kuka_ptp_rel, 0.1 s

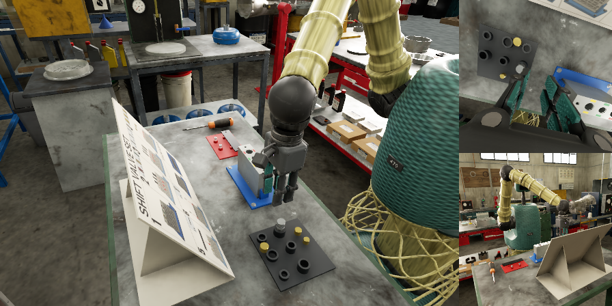R joints 150 0 38 102 -21 -56 39, 645 96 110, 0 -1 -100, 14 -99 1, 32. Torso joints 480. Camera 876 511 554, -21 -78 -59, -97 26 1

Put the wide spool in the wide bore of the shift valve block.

PTP_REL {A1 -0.58, A2 -0.96, A3 0.15, A4 -0.30, A5 0.20, A6 0.70, A7 0.42}
